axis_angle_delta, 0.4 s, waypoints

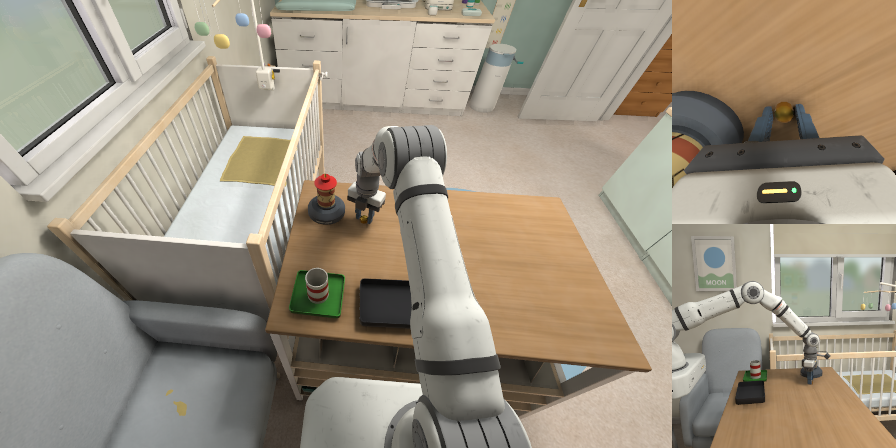R 712 116 17, 0 0 -100, -43 -90 0, 33. Base. Head 4 49. Camera 2 156 787, 66 5 -75, 8 -100 0

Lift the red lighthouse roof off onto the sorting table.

position: 0.0 0.0 0.5; rotation: 0.04 -0.02 1.00 0.6; gripper: 4.0
base: 0.0 0.0 0.0
